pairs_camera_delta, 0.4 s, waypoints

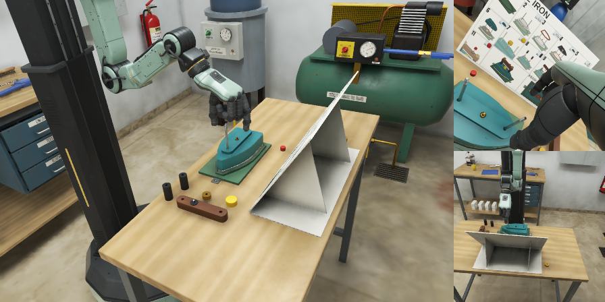R 10 -83 967, 9 86 50, 87 18 -47, 58, tips 20 3 150, 19 108 150, 8 52 90, -14 48 79. Base. Camera 1433, -7 -84 -54

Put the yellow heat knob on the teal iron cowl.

position x=-18 y=+82 z=-46 rotation rx=+0.5 ry=+5.0 rz=+5.8 grip=-16 thumb thumb_x=+0 thumb_y=+10 thumb_z=-1 index index_x=+0 index_y=-17 index_z=+0 middle middle_x=+0 middle_y=+0 middle_z=-1 ring ring_x=+0 ring_y=+0 ring_z=+0 | base forward=+0 left=+0 turn_left=+0.0
